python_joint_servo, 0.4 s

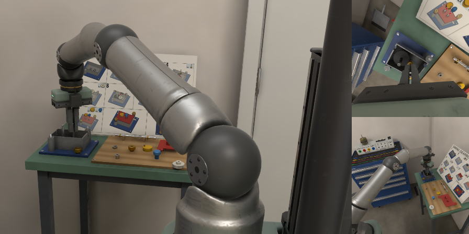R joints 52 65 -10 44 9 72 -2, 448 -585 63, 0 0 -100, -83 -55 0, 5. Torso joints 542. Base. Camera 103 604 502, 2 -95 -31, -100 -4 4
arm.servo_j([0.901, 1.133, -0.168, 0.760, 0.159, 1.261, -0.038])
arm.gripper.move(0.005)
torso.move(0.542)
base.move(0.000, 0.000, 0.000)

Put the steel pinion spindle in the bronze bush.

arm.servo_j([0.901, 1.134, -0.168, 0.759, 0.159, 1.262, -0.037])
arm.gripper.move(0.020)
